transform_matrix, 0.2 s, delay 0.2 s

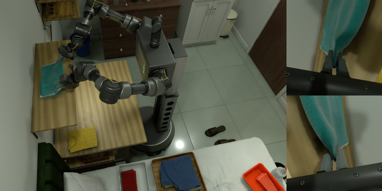R 685 -111 1252, 75 15 -64, 65 0 76, 10. L 687 106 1254, 75 -17 -64, -65 -1 -76, 9. Base. Camera 435 1045 2429, -17 -54 -82, -97 24 5
right matrix: -0.113 0.651 0.750 0.685 0.989 0.000 0.149 -0.111 0.097 0.759 -0.644 1.252; gripper: 0.010
left matrix: -0.123 -0.650 0.750 0.687 -0.986 -0.006 -0.167 0.106 0.113 -0.760 -0.640 1.254; gripper: 0.009
base: 0.000 0.000 0.000

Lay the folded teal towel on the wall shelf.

right matrix: -0.115 0.638 0.761 0.661 0.989 0.001 0.148 -0.110 0.094 0.770 -0.631 1.233; gripper: 0.006
left matrix: -0.125 -0.636 0.761 0.663 -0.987 -0.001 -0.163 0.106 0.105 -0.771 -0.628 1.234; gripper: 0.002
